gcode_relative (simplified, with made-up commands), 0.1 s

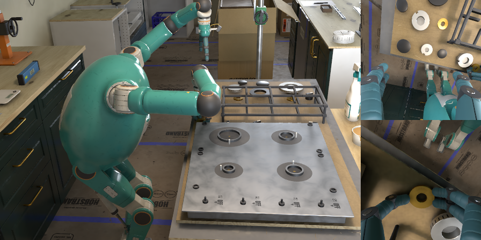R 385 -72 13, 0 0 -100, -42 91 0, 39, tips 0 -28 129, 12 28 130, -12 28 130. L 446 242 231, 0 1 -100, 0 -100 -1, 126, tips 0 75 145, 12 -74 147, -12 -74 147. Base. Camera 211 -1714 868, 4 89 -45, 100 -7 -5

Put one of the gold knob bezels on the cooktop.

T1 G91 G1 X-0.7 Y-1.1 Z4.3 A0.0 B0.0 C0.0 S24.6
